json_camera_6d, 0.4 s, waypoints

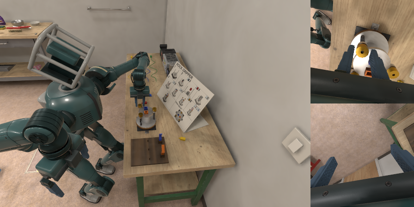R -244 205 495, -3 75 66, 29 -62 73, 110. L -94 4 1024, -4 75 66, 99 -6 13, 32. Base. Camera 820, 3 -75 -66
{"right": {"position": [-0.244, 0.205, 0.495], "rotation": [-0.957, -0.210, 0.198, 0.288, -0.625, 0.726], "gripper": 0.110}, "left": {"position": [-0.094, 0.004, 1.024], "rotation": [-0.139, -0.656, 0.741, 0.989, -0.063, 0.131], "gripper": 0.032}, "base": [0.000, 0.000, 0.000]}

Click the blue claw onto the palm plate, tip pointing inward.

{"right": {"position": [-0.244, 0.205, 0.495], "rotation": [-0.957, -0.210, 0.198, 0.287, -0.625, 0.726], "gripper": 0.110}, "left": {"position": [-0.082, -0.003, 0.996], "rotation": [-0.402, -0.618, 0.676, 0.915, -0.239, 0.325], "gripper": 0.035}, "base": [0.000, 0.000, 0.000]}
